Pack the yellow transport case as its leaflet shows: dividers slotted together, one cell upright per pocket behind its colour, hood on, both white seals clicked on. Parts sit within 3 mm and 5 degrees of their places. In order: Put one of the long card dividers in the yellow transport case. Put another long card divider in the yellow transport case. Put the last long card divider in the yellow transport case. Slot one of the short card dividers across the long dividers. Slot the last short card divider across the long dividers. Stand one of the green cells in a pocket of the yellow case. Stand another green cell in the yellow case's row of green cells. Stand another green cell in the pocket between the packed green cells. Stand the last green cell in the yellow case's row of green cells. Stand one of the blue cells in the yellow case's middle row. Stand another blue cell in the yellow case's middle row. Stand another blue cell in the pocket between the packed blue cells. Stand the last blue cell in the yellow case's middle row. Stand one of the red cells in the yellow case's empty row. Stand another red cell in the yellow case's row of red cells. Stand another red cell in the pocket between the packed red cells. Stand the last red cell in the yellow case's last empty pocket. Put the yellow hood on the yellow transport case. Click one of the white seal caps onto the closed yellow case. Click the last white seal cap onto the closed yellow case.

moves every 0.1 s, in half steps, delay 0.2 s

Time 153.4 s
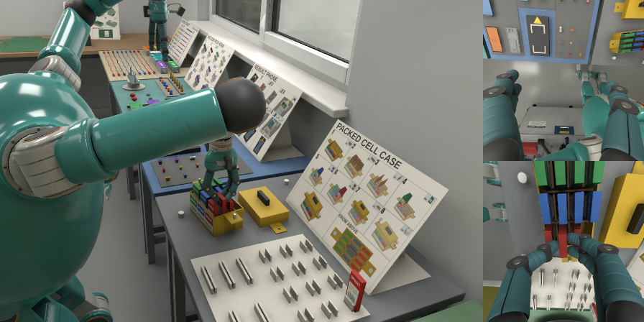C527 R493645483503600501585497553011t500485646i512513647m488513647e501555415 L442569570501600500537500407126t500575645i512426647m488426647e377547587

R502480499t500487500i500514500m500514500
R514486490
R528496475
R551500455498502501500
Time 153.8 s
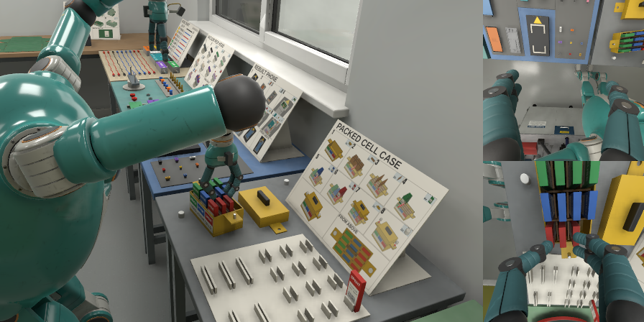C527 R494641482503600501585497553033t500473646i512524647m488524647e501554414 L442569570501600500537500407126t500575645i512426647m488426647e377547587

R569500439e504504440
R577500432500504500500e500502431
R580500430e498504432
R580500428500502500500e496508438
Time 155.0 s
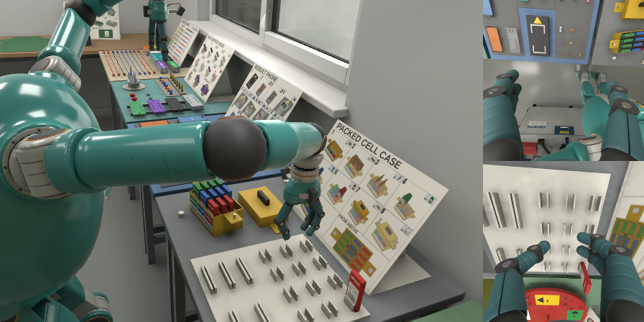C527 R541641440501600500588499547040t500471645i512528647m488528647e500559382 L442569570501600500537500407126t500575645i512426647m488426647e377547587

R580502428498506499500
R577504432498506499500
R573502439500508500500
R554502454500510500500
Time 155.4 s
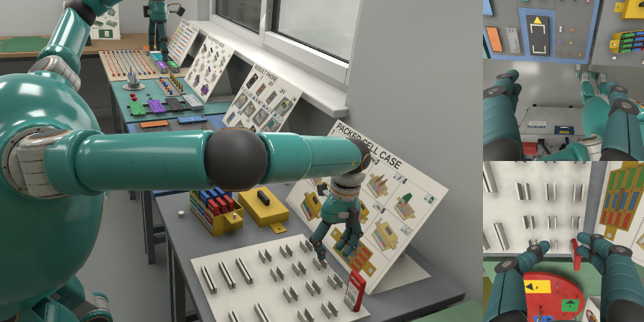C527 R561642422501600499590500543040t500471645i512528647m488528647e501565381 L442569570501600500537500407126t500575645i512426647m488426647e377547587

R534502471498508499500
R516500488499504498500
R506500495
hold
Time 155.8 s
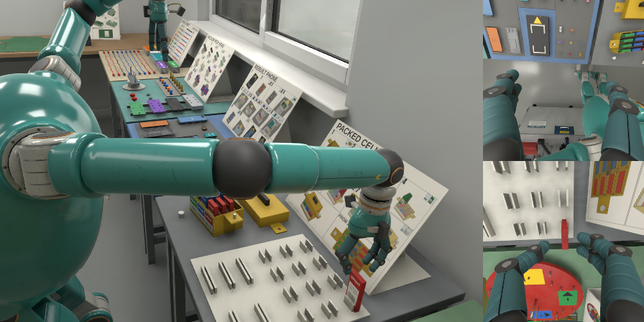C527 R569642415501600499593500538040t500471645i512528647m488528647e503569384 L442569570501600500537500407126t500575645i512426647m488426647e377547587

R500500500
R500502500t500504500i500495500m500495500
R502514501t500505500m500494500
R502528501500502500500t500505500i500495500m500494500
R500532500t500505500i500495500m500494500
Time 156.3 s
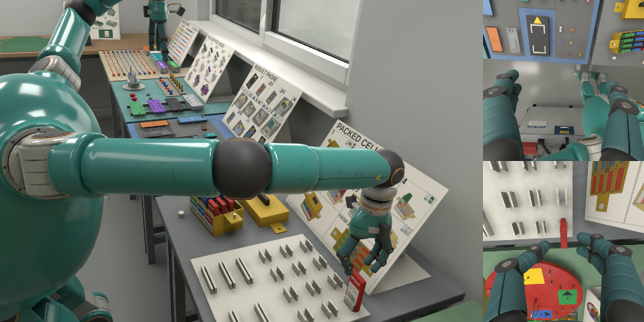C527 R570642415501600499593499538039t500471645i512527647m488527647e502569384 L442569570501600500537500407126t500575645i512426647m488426647e377547587

R500528500t500505500i500495500m500494500
R499516502t500505500i500495500m500494500
Rt500505500i500494500m500494499
R500500500t500505500i500495500m500494499
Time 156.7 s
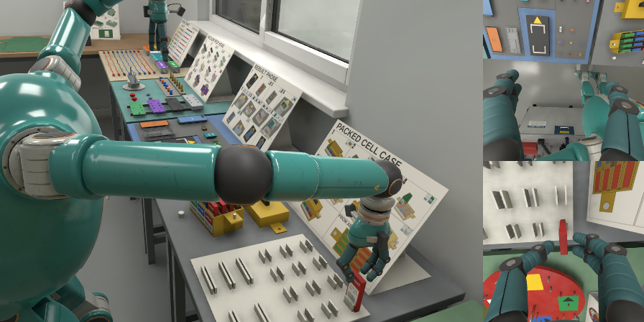C527 R570649415501600499593500537024t500479645i512520647m488519647e503572385 L442569570501600500537500407126t500575645i512426647m488426647e377547587

Rt500505500i500494500m500494500
Rt500505500i500494500m500495500
Rt500505500i500494500m500495500
Rt500500499i500494500m500499500
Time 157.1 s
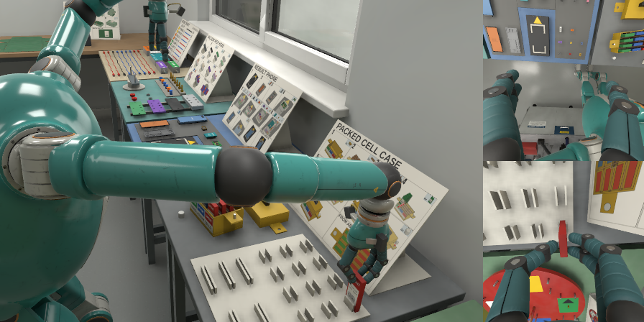C527 R570649415501600499593499537013t500484645i512515647m488513647e503572385 L442569570501600500537500407126t500575645i512426647m488426647e377547587

Rt500505498i500496498m500495498
Rt500515493i500489495m500488495
R500498500t500524488i500484492m500482492
R500490500t500525486i500482491m500481490
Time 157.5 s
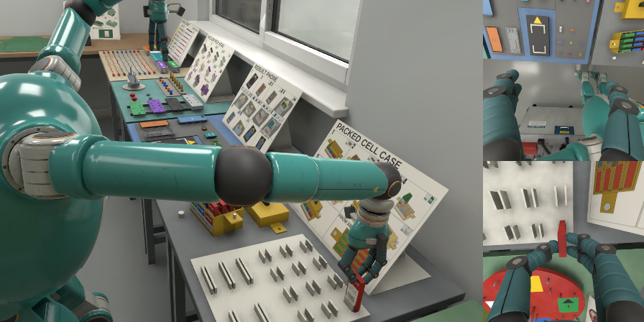C527 R570649415501600499593499537009t500485646i512511647m488511647e503572385 L442569570501600500537500407126t500575645i512426647m488426647e377547587

R500482500m500480490
R500480500t500524487
R500478500499500502500i500482491
R499468502e498480506
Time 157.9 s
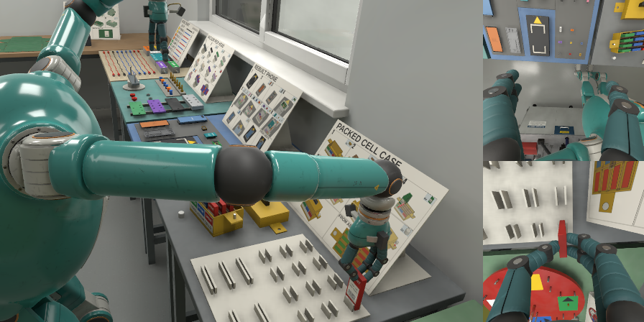C527 R570646415501600499593499537006t500487645i512510646m488510646e503571385 L442569570501600500537500407126t500575645i512426647m488426647e377547587

R496458505500498500500
R486440512500496500500
R473424525500496500500
R457428545500494500500
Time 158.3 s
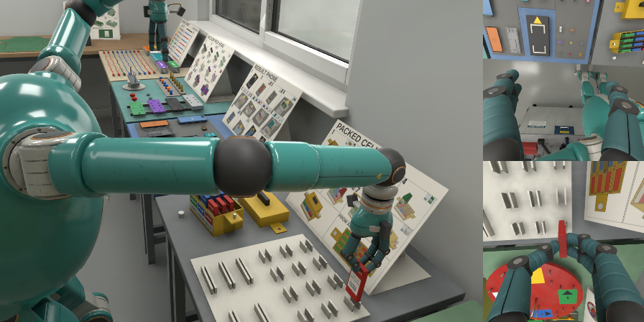C527 R569639415501600499593500538006t500487645i512510646m488510646e502565384 L442569570501600500537500407126t500575645i512426647m488426647e377547587

R443446562500494500500e484456491
R434464572500494500500e487462496
R430478577500496500500e491474501
R428490576500496500500e497480510
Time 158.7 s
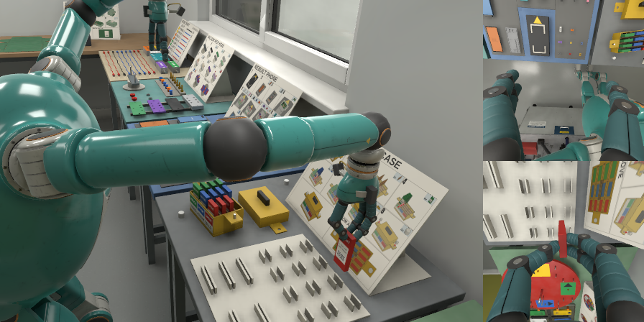C527 R559625427502600499591499541006t500487645i512510646m488510646e499556382 L442569570501600500537500407126t500575645i512426647m488426647e377547587

R430494577500496500500e497480516
R428500578500496500500e503484526
R427498580502496501500e503486530
R428502578502496501500e505490537
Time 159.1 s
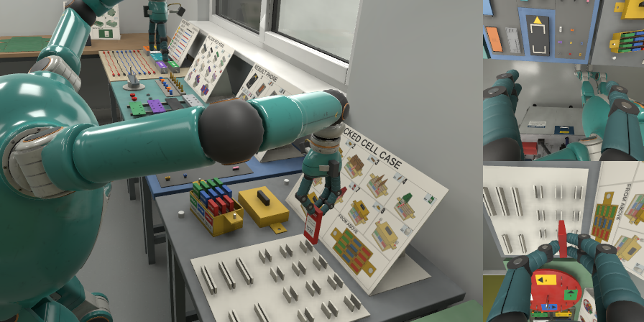C527 R544623444503600499590498544006t500487645i512510646m488510646e498552386 L442569570501600500537500407126t500575645i512426647m488426647e377546587

R428500578e505488544
R427500580500498500500e503486551
R428500578500496500500e504488556
R428502578e503490559
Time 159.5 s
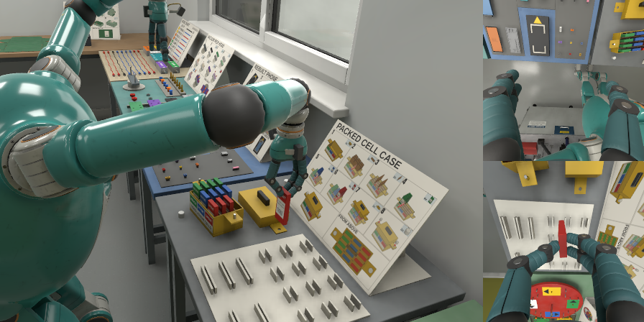C527 R528623461503600500589497546006t500487645i512510646m488510646e499549395 L442569570501600500537500407126t500575645i512426647m488426647e377546587

R430502579502496501500e500492563
R431504575502496501500e495490563
R435506568500496500500
R453506550500494500500
